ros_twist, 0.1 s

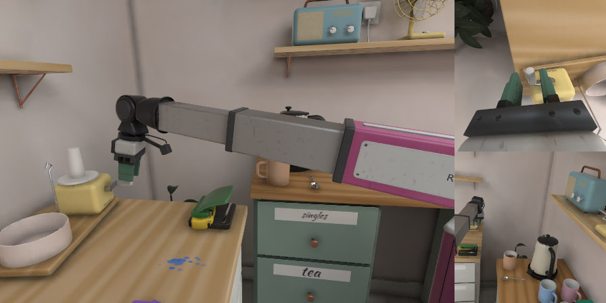R 440 -785 101, 17 -11 -98, 56 83 0, 34. Camera 587 -75 342, -54 -80 -27, -82 57 -3

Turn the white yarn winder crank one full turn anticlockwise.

twist: {linear: {x: 0.006, y: -0.013, z: -0.072}, angular: {x: -0.03, y: -0.08, z: 0.02}}
gripper: {position: 0.029}
